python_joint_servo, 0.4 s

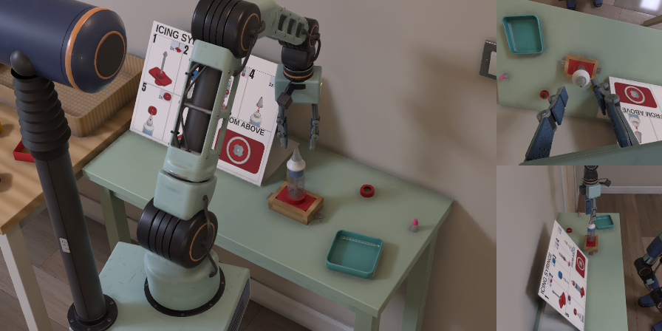R joints 16 25 6 103 -3 51 -18, 503 -93 996, 1 0 -100, -16 99 0, 49. Torso joints 381. Base. Camera -867 -442 2191, 70 24 -67, 29 -95 -3
arm.servo_j([0.277, 0.443, 0.105, 1.801, -0.060, 0.892, -0.308])
arm.gripper.move(0.049)
torso.move(0.381)
base.move(0.000, 0.000, 0.000)

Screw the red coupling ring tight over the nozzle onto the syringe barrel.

arm.servo_j([0.421, 0.596, 0.186, 1.596, -0.129, 0.958, -0.849])
